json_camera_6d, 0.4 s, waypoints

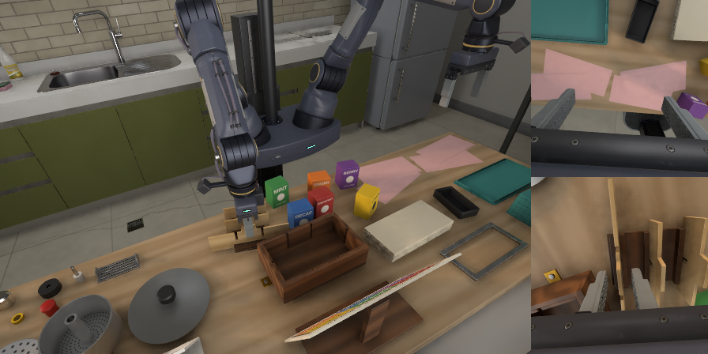R -43 127 733, 7 81 59, -18 -57 80, 30. L 529 -217 779, 7 81 59, -90 30 -30, 110. Base. Camera 599, -7 -81 -58
{"right": {"position": [-0.043, 0.127, 0.733], "rotation": [-0.982, 0.158, -0.105, -0.178, -0.571, 0.801], "gripper": 0.030}, "left": {"position": [0.529, -0.217, 0.779], "rotation": [0.422, 0.508, -0.751, -0.904, 0.301, -0.304], "gripper": 0.110}, "base": [0.000, 0.000, 0.000]}

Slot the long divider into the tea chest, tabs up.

{"right": {"position": [-0.043, 0.134, 0.738], "rotation": [-0.982, 0.157, -0.105, -0.177, -0.569, 0.803], "gripper": 0.000}, "left": {"position": [0.529, -0.217, 0.779], "rotation": [0.422, 0.508, -0.751, -0.904, 0.302, -0.304], "gripper": 0.110}, "base": [0.000, 0.000, 0.000]}
